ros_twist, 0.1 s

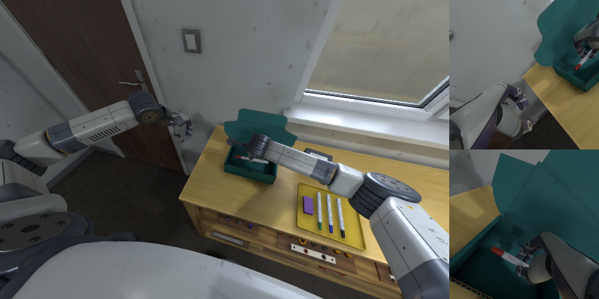R 582 26 66, -1 0 -100, 100 -1 -1, 9, tips 15 32 125, 25 55 126, 6 57 125, -10 43 56, -22 42 51. L 513 314 190, 0 0 -100, -99 17 0, 26, tips 15 -26 124, 23 -67 125, 6 -68 125, -10 -40 66, -22 -39 59. Base. Camera 125 24 629, 63 19 -75, 29 -96 0

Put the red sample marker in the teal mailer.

right_twist: {linear: {x: 0.022, y: 0.002, z: -0.111}, angular: {x: 0.00, y: 0.00, z: 0.00}}
right_gripper: {position: 0.000}
right_thumb: {thumb_x: 0.000, thumb_y: 0.000, thumb_z: 0.000}
right_index: {index_x: 0.000, index_y: 0.000, index_z: 0.000}
right_middle: {middle_x: 0.000, middle_y: 0.000, middle_z: 0.000}
right_ring: {ring_x: 0.000, ring_y: 0.000, ring_z: 0.000}
right_little: {little_x: 0.000, little_y: 0.000, little_z: 0.000}
left_twist: {linear: {x: 0.000, y: 0.000, z: 0.000}, angular: {x: 0.00, y: 0.00, z: 0.00}}
left_gripper: {position: 0.026}
left_thumb: {thumb_x: 0.000, thumb_y: 0.000, thumb_z: 0.000}
left_index: {index_x: 0.000, index_y: 0.000, index_z: 0.000}
left_middle: {middle_x: 0.000, middle_y: 0.000, middle_z: 0.000}
left_ring: {ring_x: 0.000, ring_y: 0.000, ring_z: 0.000}
left_little: {little_x: 0.000, little_y: 0.000, little_z: 0.000}
cmd_vel: {linear: {x: 0.000, y: 0.000}, angular: {z: 0.00}}
